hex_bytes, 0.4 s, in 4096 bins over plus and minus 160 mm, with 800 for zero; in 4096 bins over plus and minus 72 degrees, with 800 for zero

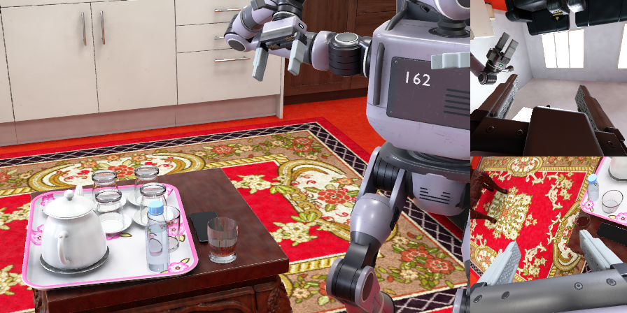R 95 471 1540, -20 73 -65, -73 33 60, 94. L 415 393 1358, -100 7 5, -7 -30 -95, 94. Camera 908, 0 41 91, 100 -1 0

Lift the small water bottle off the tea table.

81484B8588018117E50008447F6853818822820188
